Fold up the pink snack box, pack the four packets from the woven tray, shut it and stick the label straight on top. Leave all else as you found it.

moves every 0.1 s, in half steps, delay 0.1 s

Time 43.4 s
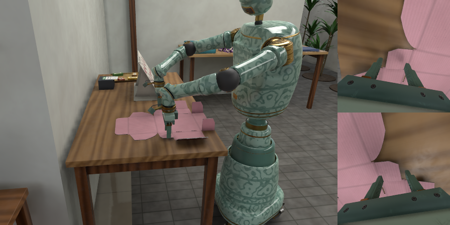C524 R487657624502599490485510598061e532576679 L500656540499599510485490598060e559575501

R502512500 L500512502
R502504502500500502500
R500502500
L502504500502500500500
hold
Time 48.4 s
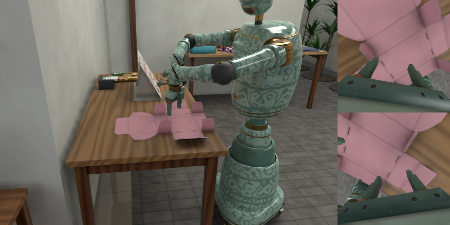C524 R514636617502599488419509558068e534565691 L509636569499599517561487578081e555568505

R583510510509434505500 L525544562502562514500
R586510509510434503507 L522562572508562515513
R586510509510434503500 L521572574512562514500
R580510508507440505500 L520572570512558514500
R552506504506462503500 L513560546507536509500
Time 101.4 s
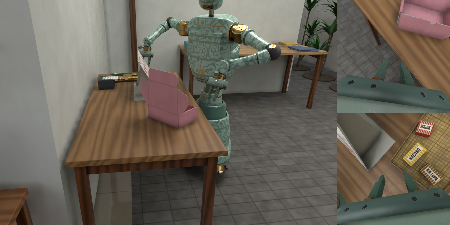C524 R449635802489592461411508544049e503551866 L565642627465585461425500566032e652573642

R456510494514546486523
R447514490519556483500
R447514490521558483500e431508461
R449512492519558483500e435516460
R449512492519558483500e434520454
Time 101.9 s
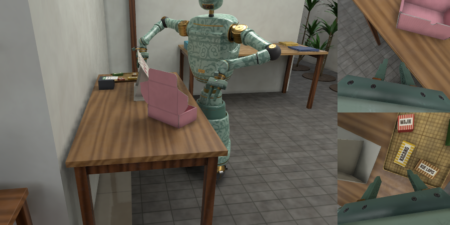C524 R440638801489597477433510574072e490550860 L565642627465585461425500566032e652573642

R451514493519558483500e437520450
R453518491519556483500
R461534492516548486500
R471548494512536490500
R484538498507520495500
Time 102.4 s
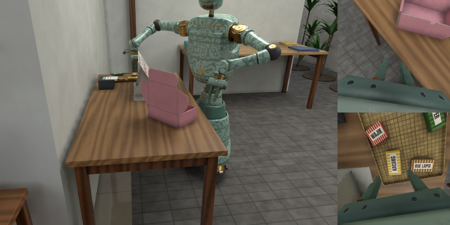C524 R427643799498600497478503598072e474556847 L565642627465585461425500566032e652573642

hold
hold
R502498500
hold
hold
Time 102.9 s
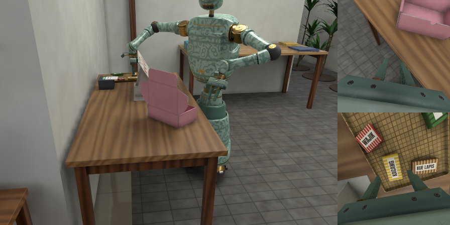C524 R425648798500600500487500599072e470558843 L565642627465585461425500566032e652573642

hold
R494514499
R488530498500498500500
R488538498
R496534499
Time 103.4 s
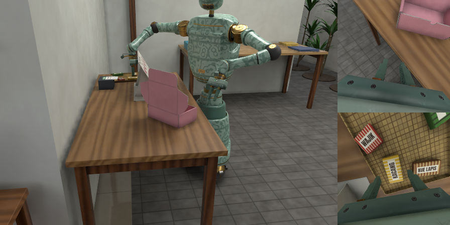C524 R424651798500600500486500599072e469559841 L565642627465585461425500566032e652573642

R500530502
R502528500
R500518500
hold
hold
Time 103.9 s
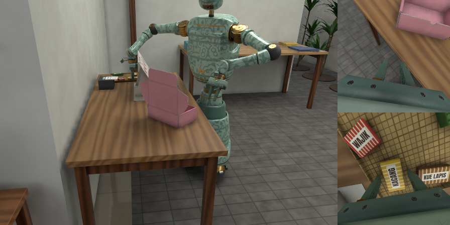C524 R423659798500600500486500599072e467562838 L565642627465585461425500566032e652573642

R502498500500500500474
hold
hold
hold
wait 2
R500466500
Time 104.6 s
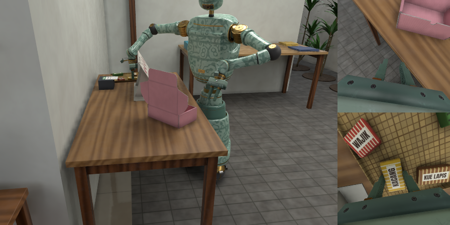C524 R423659798500600500486500599049e467562838 L565642627465585461425500566032e652573642

R496432499
R482408497500498500500
R465400491500496500500
R444396484500494500500
R428394479500494500500
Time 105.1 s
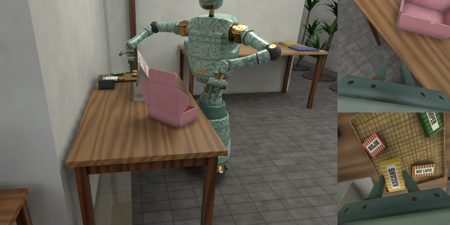C524 R419642797500600500484500599049e469558841 L565642627465585461425500566032e652573642

R423392476500494500500
R421392476500494500500e464494444
R421392476500494500500
R425398477
R454436485502498500500
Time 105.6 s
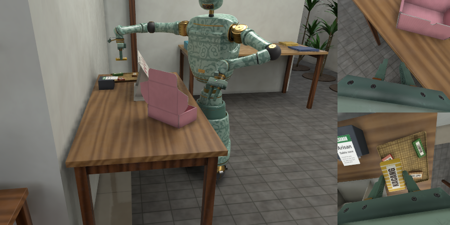C524 R400614791500600499479501598049e461557829 L565642627465585461425500566032e652573642

R483476493502498502500
hold
hold
hold
B502504505
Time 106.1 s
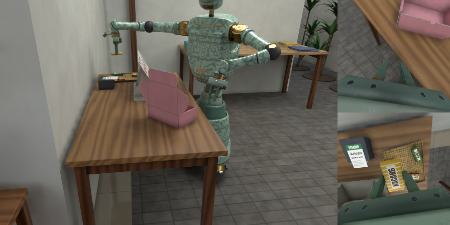C524 R394606789500600500477500597049e458556822 L565642627465585461425500566032e652573642

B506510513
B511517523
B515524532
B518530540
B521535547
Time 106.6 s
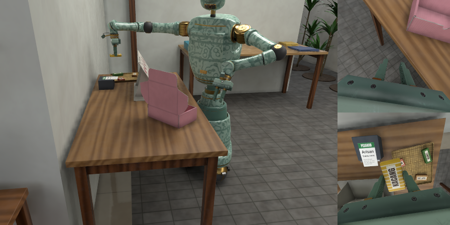C524 R394606771500600500472500596049e457556807 L575642619468585459421500562032e662573639

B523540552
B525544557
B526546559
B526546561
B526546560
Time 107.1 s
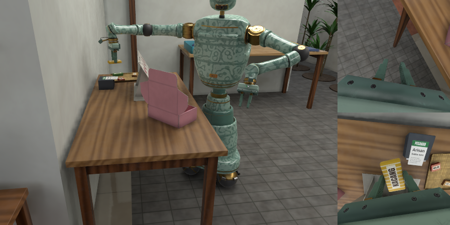C524 R405606711500600500454500589049e460556759 L612642597476585453411500545032e693573633

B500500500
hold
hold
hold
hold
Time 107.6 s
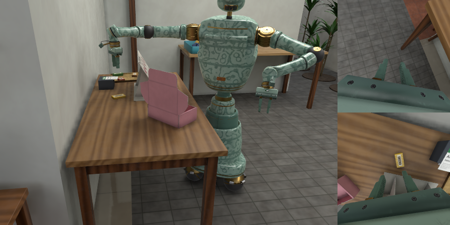C524 R411607682500600502447498585046e462556738 L625644585480586453408499539032e704573631

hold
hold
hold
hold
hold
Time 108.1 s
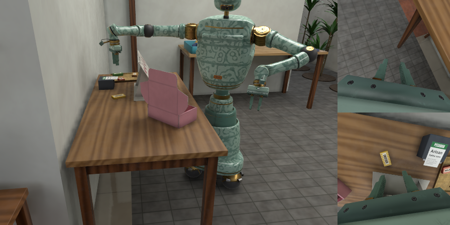C524 R409606697500600500450500587046e461556749 L620643592478585453409500542032e700573633

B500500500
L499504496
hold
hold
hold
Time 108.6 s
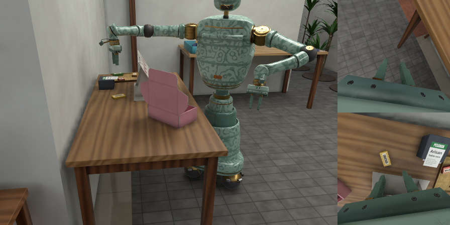C524 R409606698500600500450500587046e461556749 L620642593478585452409500542032e699573633

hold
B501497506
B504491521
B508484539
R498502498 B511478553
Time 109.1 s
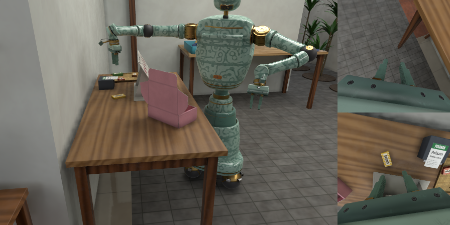C524 R409605694500600500448500586046e459556745 L622642594479585452408500539032e700573635

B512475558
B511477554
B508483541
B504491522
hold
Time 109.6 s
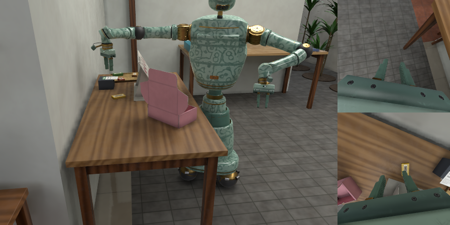C524 R406606658500600500433500575046e447556718 L634642599489585449402500522032e704573654

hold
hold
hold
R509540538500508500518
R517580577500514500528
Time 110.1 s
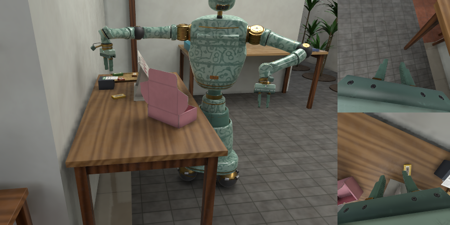C524 R407606656500600500433500574046e446556717 L635642599489585449402500521032e704573655

R519598600500518500500
R520598596500518500500
R521598590500518498500
R518596582500516498500
R512592556500512500500
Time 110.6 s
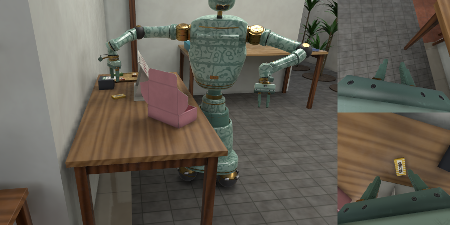C524 R411630678500600500444500583074e447557739 L635642599489585449402500521032e704573655

R506580527
R503550509
hold
hold
hold
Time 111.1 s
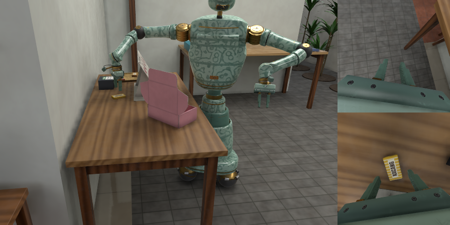C524 R413646686500600500449499586074e447558741 L635642599489585449402500521032e704573655

hold
hold
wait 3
R500498498
hold
hold
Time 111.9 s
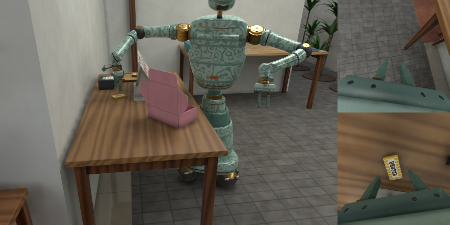C524 R413646686500600500448500586074e447558741 L635642599489585449402500521032e704573655

hold
R500524500
R498546498498498498500
R496552497
R498544498
R500538500
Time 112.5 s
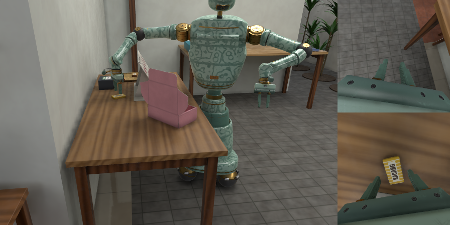C524 R412653685501600500448501585074e446560737 L635642599489585449402500521032e704573655

R502534500
R500522500
hold
hold
R500498502500500500471
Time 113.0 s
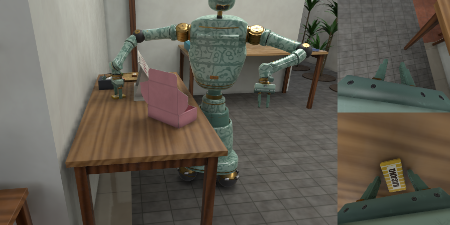C524 R413660685501600500448501585074e446563734 L635642599489585449402500521032e704573655

hold
hold
hold
hold
hold
R500468500
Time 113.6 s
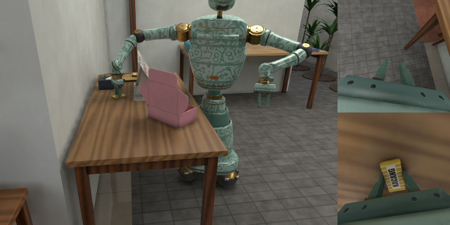C524 R412660685501600500448501585049e446563734 L635642599489585449402500521032e704573655

R500436498
R500412484
R502406462500498500500
R504404436500496500500
R510406421500494500500
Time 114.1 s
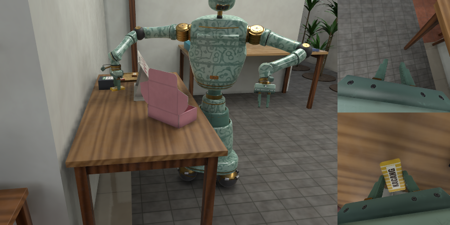C524 R412642680500600499447501585049e446559738 L635642599489585449402500521032e704573655

R525410413502492500500
R543414413502490500500
R567426419500490500500e497490455
R586440428500490500500
R604458439500490500500
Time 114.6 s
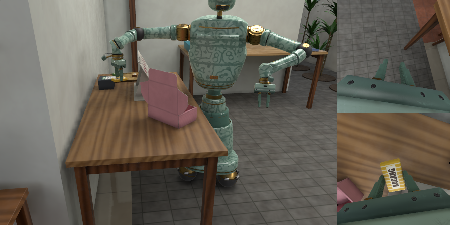C524 R423620658500600500441500581049e446558728 L635642599489585449402500521032e704573655

R615480446500490500500
R621496451500490498500
R622510452500490498500
R621520451500492498500
R617526447500492498500
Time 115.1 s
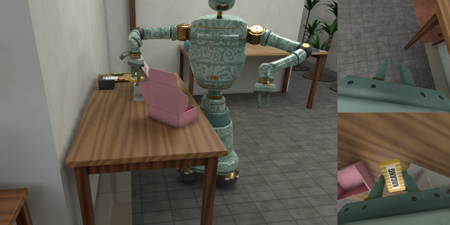C524 R453617644499600500434499575049e446558718 L635642599489585449402500521032e704573655

R612530440500492498500
R607534433498492500500
R599536422498492500500
R590534412498492500500
R579534403498492498500
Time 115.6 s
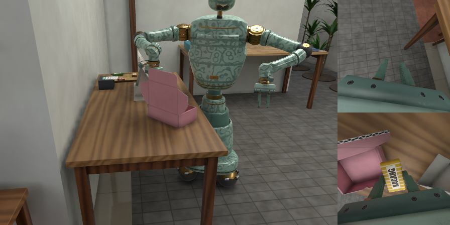C524 R481626626500600500429499570049e453563695 L635642599489585449402500521032e704573655

R565530403498494500500
R540518435
hold
R498500500498500500500
hold
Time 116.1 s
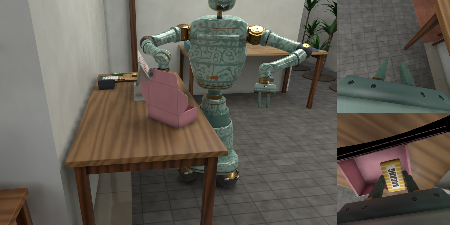C524 R492631610500600500426500568049e465567677 L635642599489585449402500521032e704573655

hold
hold
hold
hold
R500498500
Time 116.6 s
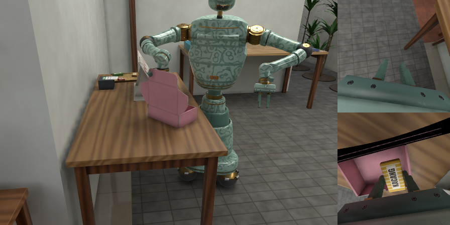C524 R492631610500600500426500568049e465567677 L635642599489585449402500521032e704573655

R498502498
R492528489500498500500
R485560480500496500500e521526483
R488586484
R495596493
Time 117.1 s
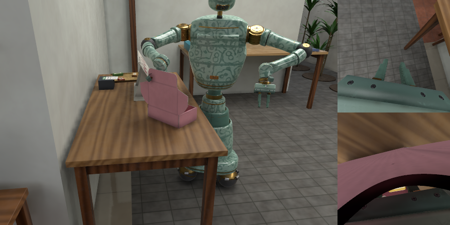C524 R490640607500600500425500566049e467570675 L635642599489585449402500521032e704573655

R500584502
R500562502
R500546500
R500538500
R500524502
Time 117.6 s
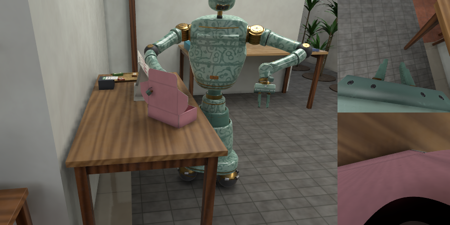C524 R490658607500600500425500566049e472580674 L635642599489585449402500521032e704573655

hold
hold
R500500500
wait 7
R500500500500500500510
R500500500500500500508
hold
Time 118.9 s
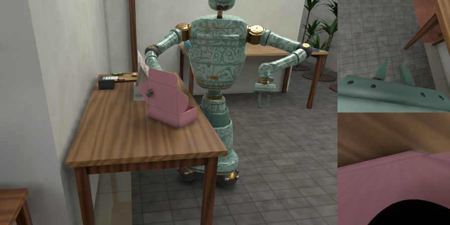C524 R490659607500600500425500566053e473581674 L635642599489585449402500521032e704573655

hold
hold
R500470502
R502426502
R497394506
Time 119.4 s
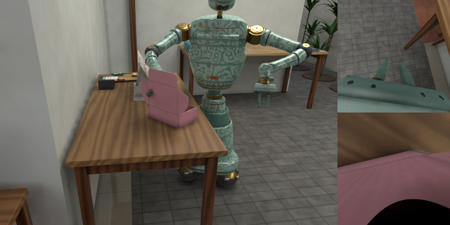C524 R490658607500600500425500566057e472580674 L635642599489585449402500521032e704573655

R492384515500502500505
R472400540
R446426575502504498511
R423444598502506498500
R412448600502506500516
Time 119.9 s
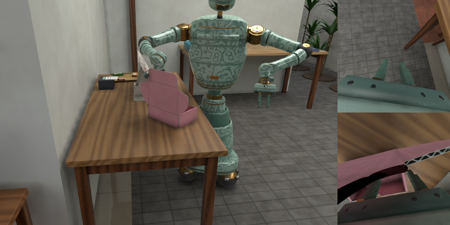C524 R484633615500600499426500567073e460568683 L635642599489585449402500521032e704573655

R406444589502506500500
R399442578502508500512
R391440567502510500500
R385438556500510500500
R385436554500510500500
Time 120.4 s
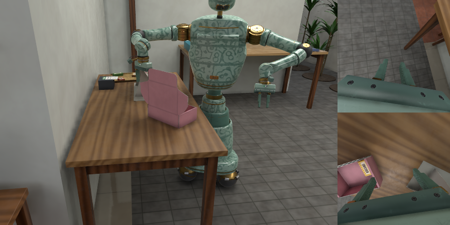C524 R460619637500600500431500572101e448560708 L635642599489585449402500521032e704573655

R388436558502510500500
R418452546502508500500
R460478522
hold
hold
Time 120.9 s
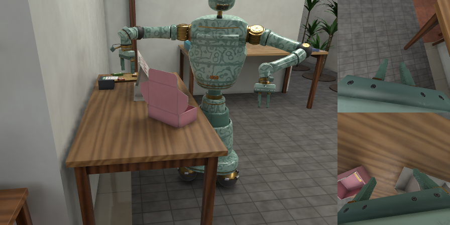C524 R437606648500600500436500577101e446556720 L635642600489585449402500521032e704573655

hold
B498500494
B491499479
B483498460
B478497447
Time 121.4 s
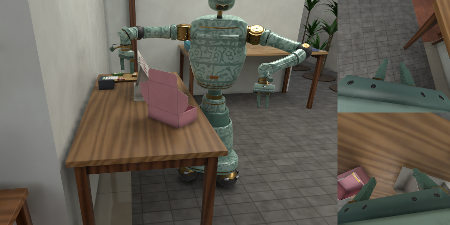C524 R435606652500600501438499578101e446556724 L632643599488585449403500523032e702573654

B477497443
B479497449
B485498464
R502498498 B492499482
B494496487
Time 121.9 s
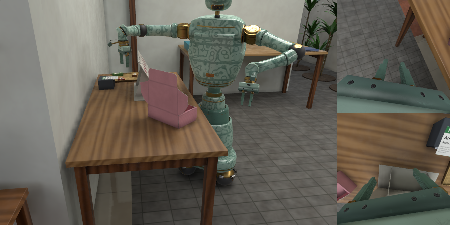C524 R425606691500600500453500588101e449556760 L610642604479585452408500540032e688573645

B490491475
B482485457
B476481443
B472479436
B472480436
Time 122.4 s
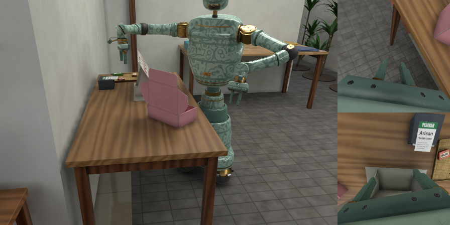C524 R419606719500600500463500593101e450556785 L592642611473585455414500550032e675573643

B475482443
B481485455
B488491472
hold
hold
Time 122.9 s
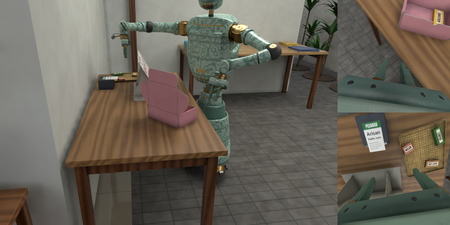C524 R415606766500600500481500598101e458556823 L566642628466585460424500565032e653573643

hold
hold
hold
hold
hold
